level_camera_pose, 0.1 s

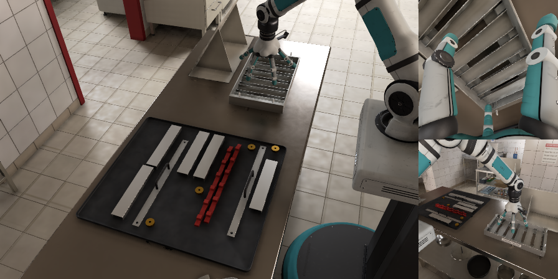R 197 841 1287, 3 100 6, -33 7 -94, 158, tips 0 -91 147, 109 -35 133, 52 73 147, -53 73 147, -112 -36 130. Base. Camera 933, -3 69 72, 100 4 0
R549710572503600506467507406158t500500500i500500500m500500500r500500500l500500500 B500500500

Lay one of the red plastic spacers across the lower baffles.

R549710571503600506466507406158t500506500i503499497m498497500r502497500l499500499
